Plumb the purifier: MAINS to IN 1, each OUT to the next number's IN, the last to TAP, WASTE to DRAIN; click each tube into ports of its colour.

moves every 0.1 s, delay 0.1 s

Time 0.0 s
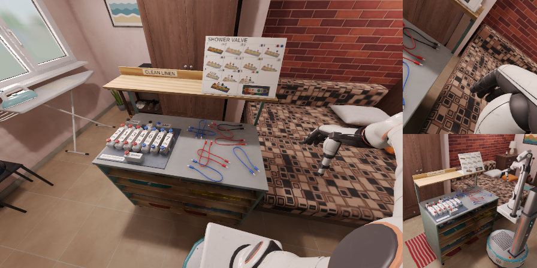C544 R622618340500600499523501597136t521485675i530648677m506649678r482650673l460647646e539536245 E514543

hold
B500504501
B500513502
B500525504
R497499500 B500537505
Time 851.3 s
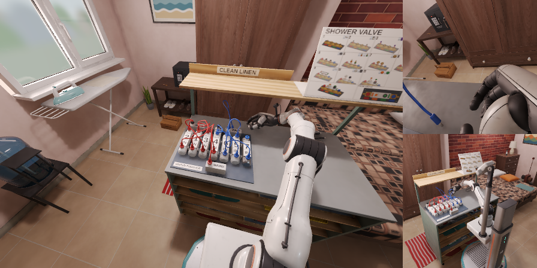C544 R585662440420560494512525596015t524540655i524593657m509561605r486557594l470556585e587592323 E514543

hold
R494500501498499498500t500502500i500497500
R486502503497498496500t500501499i500498499
R478504505496497495500t500504498i501495498m500500498r500501497l500500498
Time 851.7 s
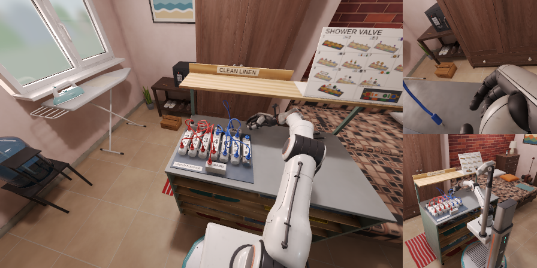C544 R583663441421561493511526596014t524541655i524592657m509561605r486557594l470556585e585592324 E514543

R476504505495496494500t500499500i500499500m500500501r499500500l500499500
R476504506495496494500t500503499i500496499m500500499r500500499l500500499
R477504506495496494500t500500501i500500501m500501501r500500502l500500501
R480503505496497495500t500502500i500498500r500501500l500501500
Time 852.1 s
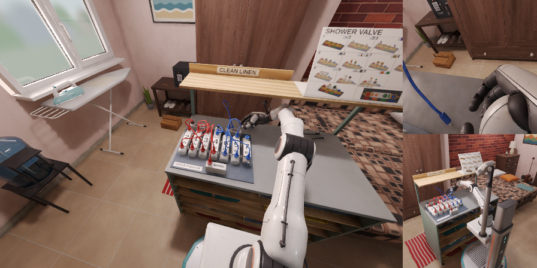C544 R574666443426566485509531595011t524542654i525589656m509561605r486557593l470555584e581594327 E514543

R482503504497497496500t500500501i500501501r500500501l500500501
R485502503497498497500
R489502502498498497500i500501500
R494500500499499498500
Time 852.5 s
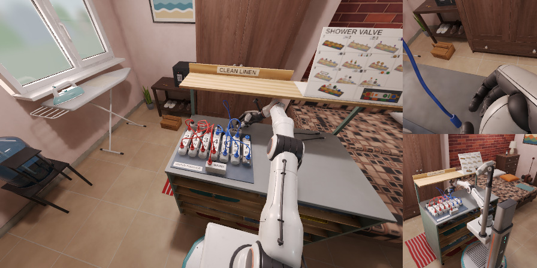C544 R567668445431569478507536593011t524544655i525589657m509562605r486557594l469555585e577598330 E514543

hold
hold
hold
R495500498
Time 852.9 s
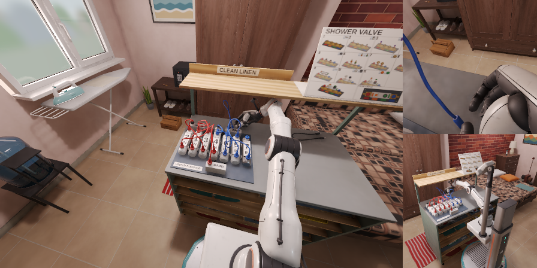C544 R566668445433570477507537593011t524543655i525590656m509562605r486557594l469555585e576598331 E514543

R491502497
R489502497
R491502498
R492500498
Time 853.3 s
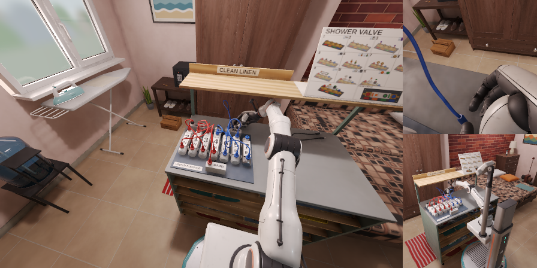C544 R562669444433570477507537593011t524543655i525590656m509562605r486557594l469555585e574595330 E514543

R494500498
R496500498
R497500498
hold
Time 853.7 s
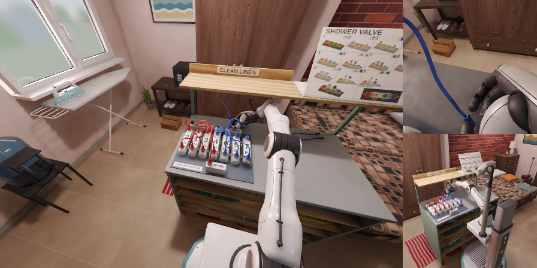C544 R560669444433570477507537593010t524544654i525590656m509562605r486557594l469555585e573594330 E514543

hold
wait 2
Rt500504500i500495500
hold
Rt500504500i501495500
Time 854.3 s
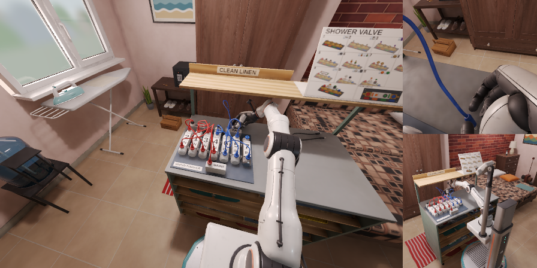C544 R560670444433570477507537593007t524546654i525587657m509562605r486557594l469555585e573593330 E514543

Rt500503500i501495500
Ri501495500
Rt500503500i500495500
Rt500500499i500499499
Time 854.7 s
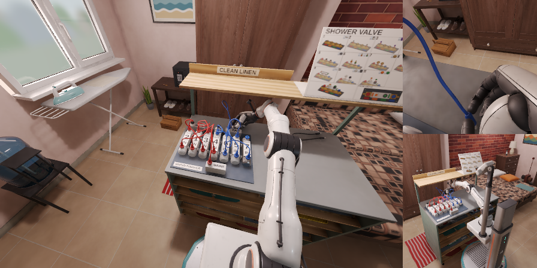C544 R560670444433570477507537593001t525549655i526582657m509562605r486557594l469555585e573593330 E514543

Rt500504498i500496497m500500497r500500497l501501497
Rt501508496i502492495m500499495r500500496l501501496
Rt501509496i501491496r500500496
R500499499t501510496i501491496m500500495r500500496l501501496
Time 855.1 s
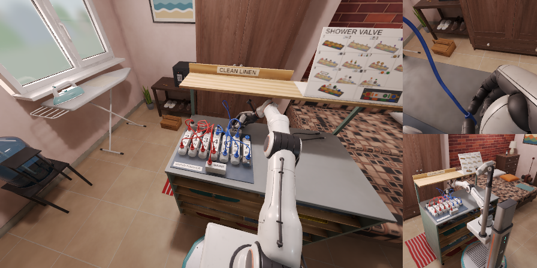C544 R560670444433570477507537593000t524550654i526580656m509562601r486557591l470556582e573593330 E514543

Rm500500496r500500496
Ri502491496m500500496r500501496l501501497
Rm500500496r500501496l500501497
Rm500500496r500501496l500501497
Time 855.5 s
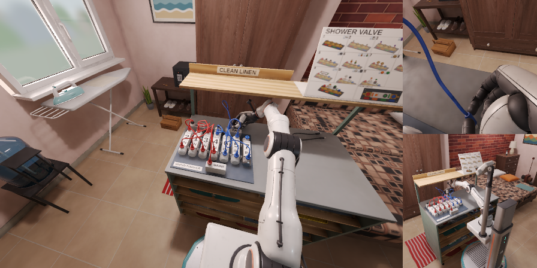C544 R560670444433570477507537593000t524550654i526580656m509562596r486558586l470557578e573593330 E514543

R503497499501500501500t502516492i502485492m500500496r500501496l500501497
R509492498502501502500t504525487i504478486m500501497r499501497l500501497
R516487496503502503500i505477486m500501497r499502498
R522482493503503505500t504526486i505476485m500502498r499502498
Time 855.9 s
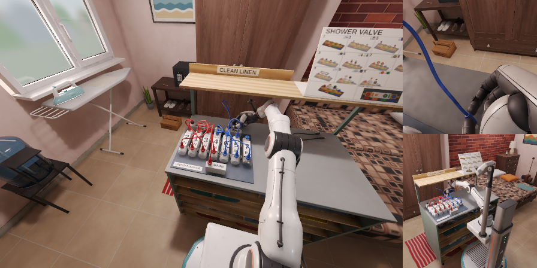C544 R562668444431569479507536593000t524551654i526580656m510562591r486559581l469559574e575591328 E514543

R528480489505505507500t503522488i504479488m500502498r500502498l500501498
R535477484509507509500t503518491i503483491m500501497r500502497
R537476476511507510500i503483490m500500498
R536477469511507509500t503521489i504481488r499501499
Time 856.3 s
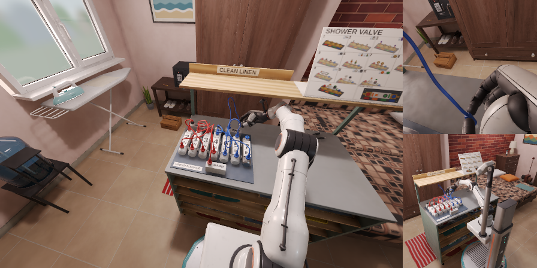C544 R574658439423563492511527596000t524551654i526580657m510564588r486561579l469560572e582581320 E514543

R529478464511506507500t504523487i505478486m500500501
R524479459510505504500t504526486i505476485
R519481454509504502500
R513484451508503501500
